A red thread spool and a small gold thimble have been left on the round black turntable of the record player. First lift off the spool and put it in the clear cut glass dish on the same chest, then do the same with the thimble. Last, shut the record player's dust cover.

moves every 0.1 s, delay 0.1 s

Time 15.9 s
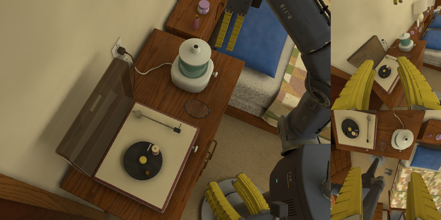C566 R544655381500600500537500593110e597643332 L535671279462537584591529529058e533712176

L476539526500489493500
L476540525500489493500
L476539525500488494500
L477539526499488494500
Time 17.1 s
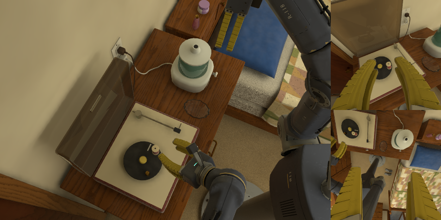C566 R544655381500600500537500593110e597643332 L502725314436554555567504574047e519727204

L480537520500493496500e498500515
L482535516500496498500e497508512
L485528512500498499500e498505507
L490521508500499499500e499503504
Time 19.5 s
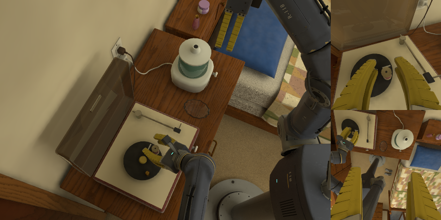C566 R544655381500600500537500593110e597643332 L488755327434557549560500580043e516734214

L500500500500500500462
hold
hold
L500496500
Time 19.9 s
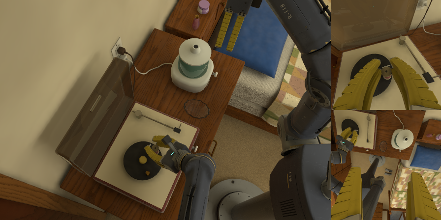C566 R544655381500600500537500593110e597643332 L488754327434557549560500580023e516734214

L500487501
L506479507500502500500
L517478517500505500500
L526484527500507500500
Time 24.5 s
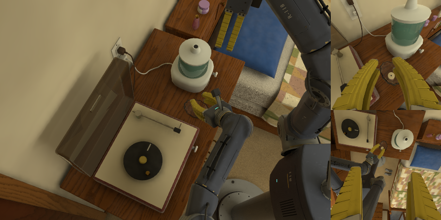C566 R544655381500600500537500593110e597643332 L532751371455558568583500555035e522720253

L470493457499491499500
L470499456499490499500
L470501456498490498500
L468501456498490498500
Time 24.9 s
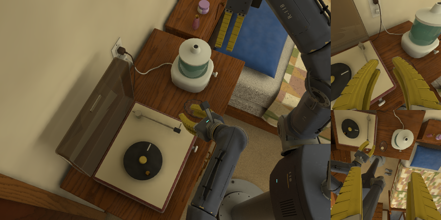C566 R544655381500600500537500593110e597643332 L520746353447560561575499566035e520716236

L469501456498490499500
L470501456498490499500
L470501456498490498500
L469501456498490498500
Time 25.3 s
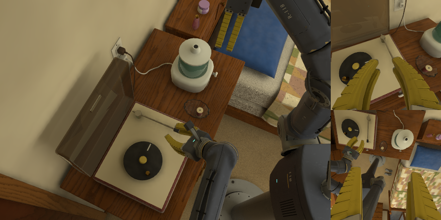C566 R544655381500600500537500593110e597643332 L506747333441562551565499576035e520715220

L469502456498490499500
L470503457499491499500
L472506462499493499500
L475509468499495499500
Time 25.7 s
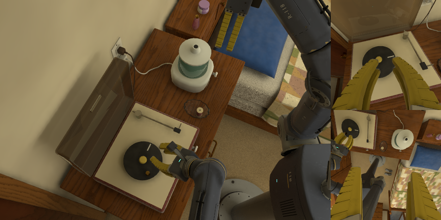C566 R544655381500600500537500593110e597643332 L493747314436565541553500585035e521716205

L481509478
L487508486
L494505494
hold
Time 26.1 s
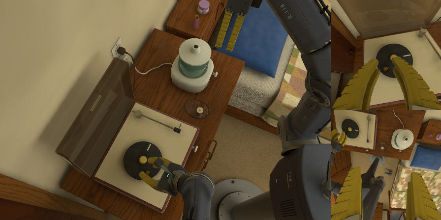C566 R544655381500600500537500593110e597643332 L485751304435566538550500587035e522721196

L500500500
L500500500
L500501500
L497506503
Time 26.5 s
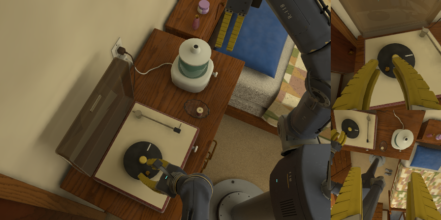C566 R544655381500600500537500593110e597643332 L484752303435566538550500587035e522721195

L494512505
L493517505
L493518504
L495515503
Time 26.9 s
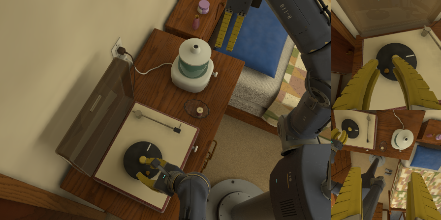C566 R544655381500600500537500593110e597643332 L482756305435566538550500587035e521724197

L497511502
L499506501
hold
hold
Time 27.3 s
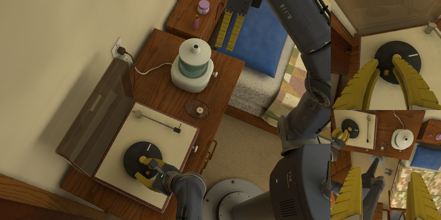C566 R544655381500600500537500593110e597643332 L480761306435566538550500587035e520728197

L500500500500500500465
hold
hold
hold
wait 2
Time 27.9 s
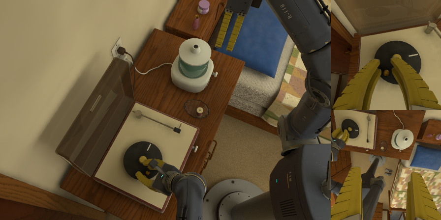C566 R544655381500600500537500593110e597643332 L480761306435566538550500587021e520728197

hold
hold
L500498500
L501489502
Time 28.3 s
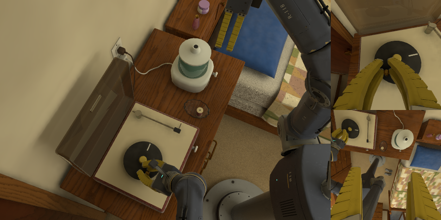C566 R544655381500600500537500593110e597643332 L480761306435566538550500587011e520728197

L504479505500501500500
L513478519500504500500
L522484533500507500500
L528491542500508501500
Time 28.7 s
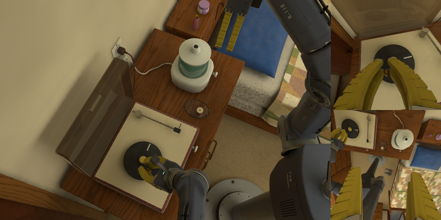C566 R544655381500600500537500593110e597643332 L482755307435566538551500586010e520723200

L531497545500509500500
L532500546500510500500e497495536
L531501546500510500500
L532500546500510500500
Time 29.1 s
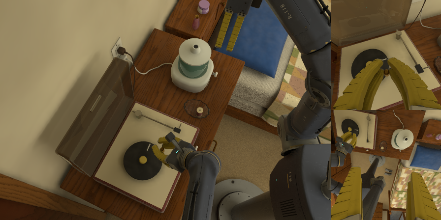C566 R544655381500600500537500593110e597643332 L494752326440566546561500579010e519720215

L532500547501510500500
L532500546501510500500
L532500546500511500500
L532500546500510500500
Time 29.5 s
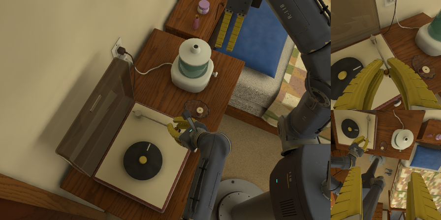C566 R544655381500600500537500593110e597643332 L510752349449566555574500568010e519720233

L531501546501510500500
L530507544501509500500
L528515540500508500500
L523524533500505500500
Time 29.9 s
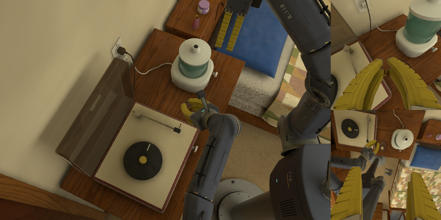C566 R544655381500600500537500593110e597643332 L523753369457566562583500556010e521721250

L516530524501503500500
L510526515
L506519509
L503510504
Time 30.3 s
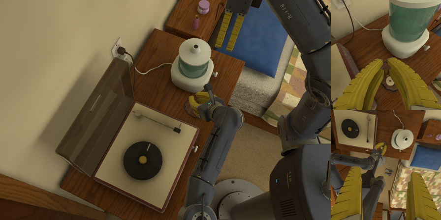C566 R544655381500600500537500593110e597643332 L531764380461565565586500552010e523729262

hold
L500500499
hold
L500502500
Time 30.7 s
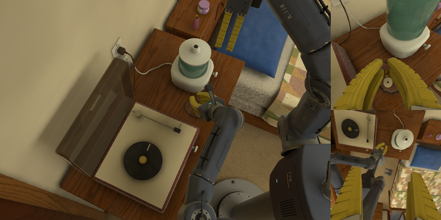C566 R544655381500600500537500593110e597643332 L532767381461565565586500552010e523730263

L499510500
L499520500
L500525500
L500525500
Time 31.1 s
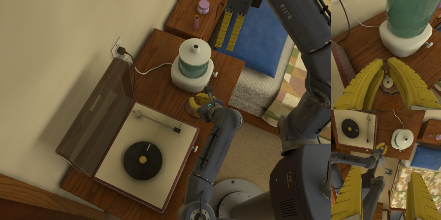C566 R544655381500600500537500593110e597643332 L531771381461565565585500552010e523733263

L500520500
L501513500
L501506500
L500502500
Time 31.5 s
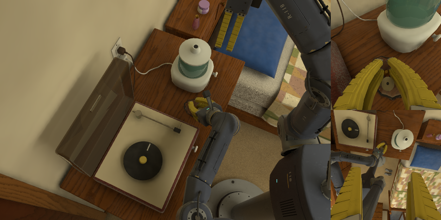C566 R544655381500600500537500593110e597643332 L531780381461565565586500552010e522739263

hold
hold
L500500500500500500510
L500500500500500500508
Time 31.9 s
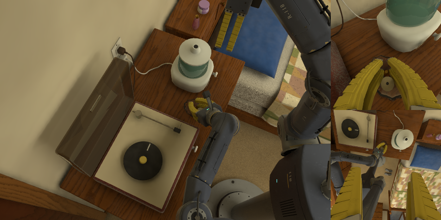C566 R544655381500600500537500593110e597643332 L531781381461565565586500552010e522739263

hold
hold
hold
hold
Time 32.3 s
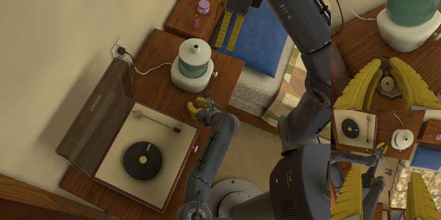C566 R544655381500600500537500593110e597643332 L531781381461565565586500552019e522739263

L500498500
L500488500
L500476500
L500463500
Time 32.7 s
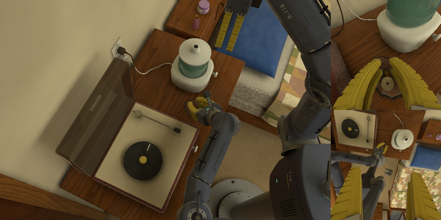C566 R544655381500600500537500593110e597643332 L531780381461565565586500552019e522738263

L500453500
L497448499500499500500
L494447496
L488449491500498501500
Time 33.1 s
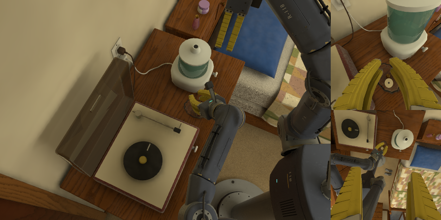C566 R544655381500600500537500593110e597643332 L531759381460565564585500552019e524726262

L481451485501496501500
L474458479502495501500
L468464475502494502500
L464470472502493502500
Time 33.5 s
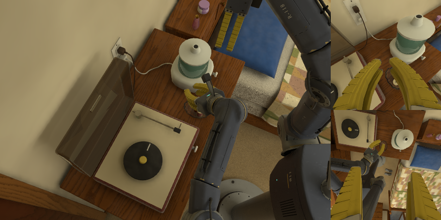C566 R545655381500600500537500593110e597643332 L523739375456564563582500557019e525713255

L462475470502493502500
L460476469502492503500
L460476469502492503500
L461477469502492502500
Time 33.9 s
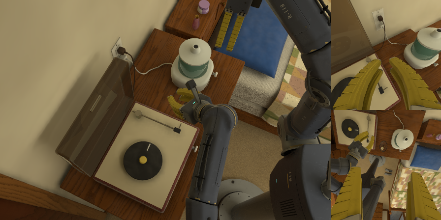C566 R544655381500600500537500593110e597643332 L507726362448561560576501565019e524708243

L460477469502492502500
L460477469502492503500
L461476469502492503500
L461477469502492502500
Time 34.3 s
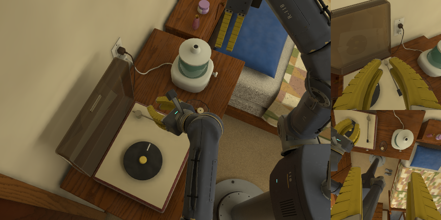C566 R544655381500600500537500593110e597643332 L492718350440558556569501573019e524705232

L460477469502493502500
L461477469502493503500
L461476468502492503500
L461476469502492503500
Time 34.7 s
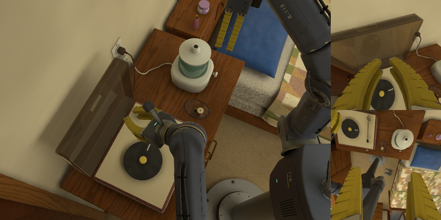C566 R544655381500600500537500593110e597643332 L472706334432554550559501580019e525703225

L460476469502492503500
L460477470502492502500
L460478471502492502500
L457481479502493503500
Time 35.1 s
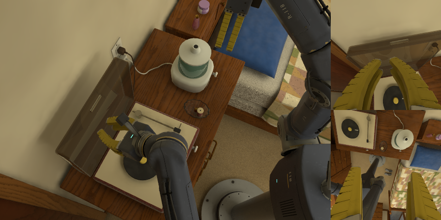C566 R544655381500600500537500593110e597643332 L457697322425550544551501586019e526700221

L454485490501495502500
L455491503500497501500
L458495512500498502500
L466499515
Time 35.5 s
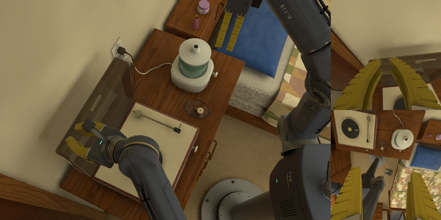C566 R544655381500600500537500593110e597643332 L436689315421548538543500590019e527700230

L473500514
L477500513
L483506510
L490512507
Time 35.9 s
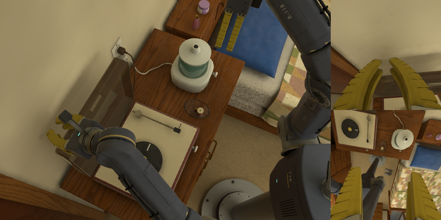C566 R544655381500600500537500593110e597643332 L424689320420548537542500591019e530701252

L494510503
hold
hold
hold
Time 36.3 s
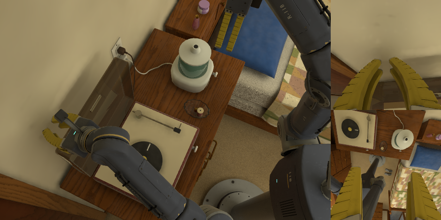C566 R544655381500600500537500593110e597643332 L420692322420547537542500591019e530703256

L509500496
L520500491500501499500
L529501484500502498500
L536502482
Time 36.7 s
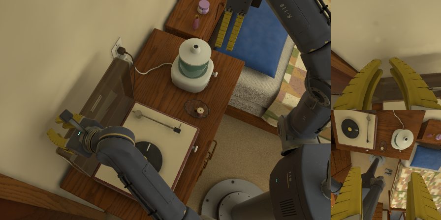C566 R544655381500600500537500593110e597643332 L424692321420547537542501591019e527703246

L542506479499502497500e496498444
L547510477498503495500
L547516477497503495500
L546520478497503495500
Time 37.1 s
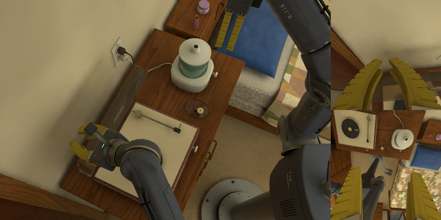C566 R545655381500600500537500593110e597643332 L442693312423550539545500589019e526701222

L546524479497503495500
L544527479498503495500
L542531480498503496500
L540533481498503498500
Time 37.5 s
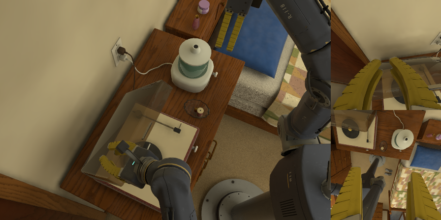C566 R545655381500600500537500593110e597643332 L459700304426555540548500588019e528702203

L538537482499503499500
L535540483499503499500
L532542484499503499500
L529545485499502499500
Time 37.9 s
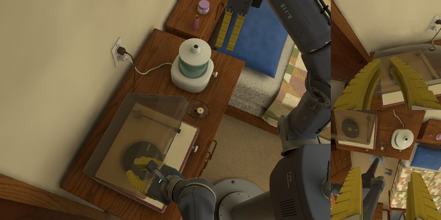C566 R545655381500600500537500593110e597643332 L479716295429556543552500586019e529708188

L526547487499502499500
L524547489500503499500
L519544492500503499500
L514539494
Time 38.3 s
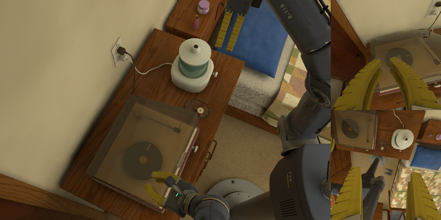C566 R544655381500600500537500593110e597643332 L489733290431557544554500584019e529718178

L509530497499501499500
L505521498
L502515499500501500500
L502512499
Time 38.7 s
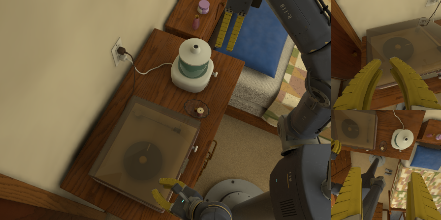C566 R544655381500600500537500593110e597643332 L495749288432557546556500583019e528726175

L502513499
L501514499
L501513499
hold
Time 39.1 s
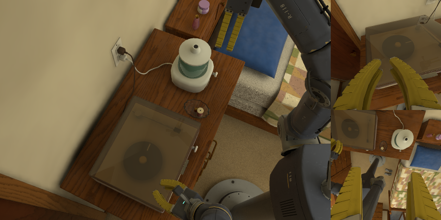C566 R545655381500600500537500593110e597643332 L496753287432556547557500582019e528730174

L500507500
L500506500
L500506500499501499540
L500499500499501499540
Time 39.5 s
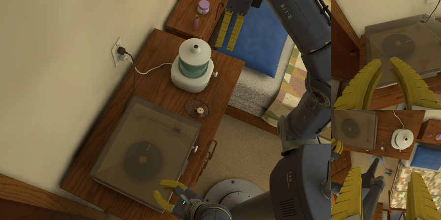C566 R545655381500600500537500593110e597643332 L496754287432556547557500582019e528730174

L500489500499500499540
L500474497500500500540
L501462493500500500540
L501461483500500500540
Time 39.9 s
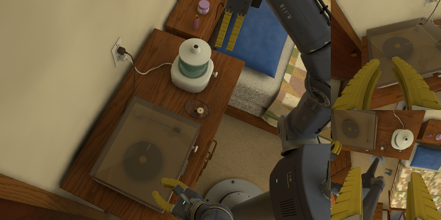C566 R544655381500600500537500593110e597643332 L496749287433557547557500582029e529727174

L502463472500500500540
L502469466500500500540
L503475467500500500540
L502481474500500500538
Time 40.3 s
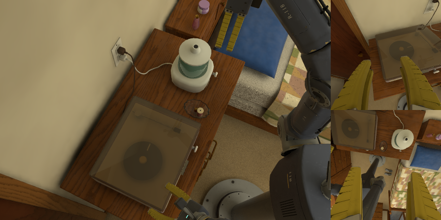C566 R544655381500600500537500593110e597643332 L497732274433557547557500582078e536720165

L501486481
L500493489
L500497496
hold
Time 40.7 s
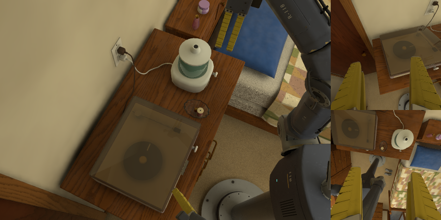C566 R544655381500600500537500593110e597643332 L497727267433557547557500582110e542719158

hold
hold
hold
hold
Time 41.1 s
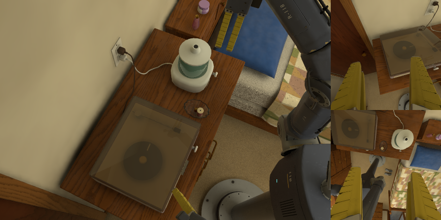C566 R544655381500600500537500593110e597643332 L497727267433557547557500582110e542719158

hold
hold
hold
hold
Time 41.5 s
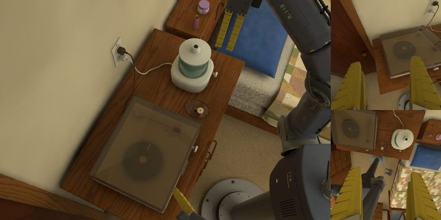C566 R544655381500600500537500593110e597643332 L497727267433557547557500582110e542719158

done
